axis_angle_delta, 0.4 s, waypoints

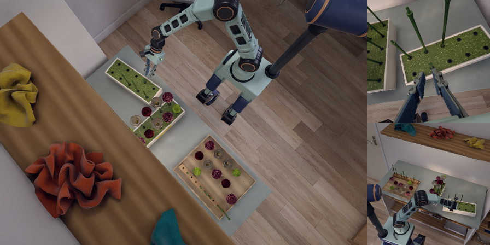R 412 -406 141, 51 0 -86, 0 -100 0, 22. Base. Camera 647 80 1260, -13 -12 -98, -66 75 0

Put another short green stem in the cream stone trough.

position: 0.3 11.4 11.9; rotation: 0.00 0.03 1.00 23.8
base: 0.0 0.0 0.0
